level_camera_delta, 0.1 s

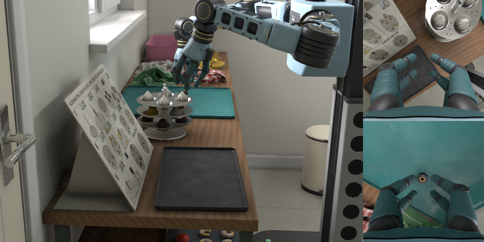R 18 488 2136, 1 100 -2, -78 -1 -63, 27, tips 18 -22 131, 19 22 131, -19 22 131, -19 -22 131. L 21 343 1475, -27 94 21, 62 0 79, 26, tips 19 21 131, 19 -21 131, -19 -21 131, -19 21 131. Base. Camera 564, 0 30 95, 100 -1 0

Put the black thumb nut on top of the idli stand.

R501520506502499500501i500500500m500500500r500500500 L500500500500500500499i500500500m500500500r500500500 B500500500
